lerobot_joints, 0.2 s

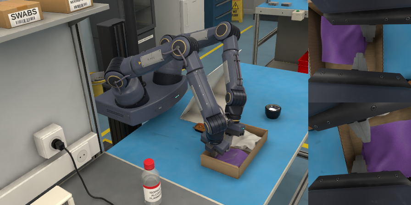R joints -21 73 -43 81 -130 -58 65, 498 -127 21, -20 33 -92, 96 -10 -25, 0. L joints -9 73 15 76 -28 33 -59, 526 -70 25, 1 -34 -94, -100 9 -4, 0. Torso joints 587. Base. Camera 1049 -1115 880, -58 67 -47, 78 62 -8
{"right_j1.pos": -21.3, "right_j2.pos": 73.0, "right_j3.pos": -42.7, "right_j4.pos": 81.4, "right_j5.pos": -130.3, "right_j6.pos": -58.4, "right_j7.pos": 64.6, "right_grip.pos": 0, "left_j1.pos": -8.5, "left_j2.pos": 73.5, "left_j3.pos": 15.1, "left_j4.pos": 76.2, "left_j5.pos": -27.9, "left_j6.pos": 33.4, "left_j7.pos": -59.1, "left_grip.pos": 0, "t1.pos": 587.4, "forward.pos": 0.0, "left.pos": 0.0, "turn_left.pos": 0.0}

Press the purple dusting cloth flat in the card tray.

{"right_j1.pos": -21.3, "right_j2.pos": 73.2, "right_j3.pos": -42.7, "right_j4.pos": 81.3, "right_j5.pos": -130.2, "right_j6.pos": -58.3, "right_j7.pos": 64.7, "right_grip.pos": 0, "left_j1.pos": -8.4, "left_j2.pos": 73.6, "left_j3.pos": 15.1, "left_j4.pos": 76.3, "left_j5.pos": -28.0, "left_j6.pos": 33.2, "left_j7.pos": -59.1, "left_grip.pos": 0, "t1.pos": 587.3, "forward.pos": 0.0, "left.pos": 0.0, "turn_left.pos": 0.0}
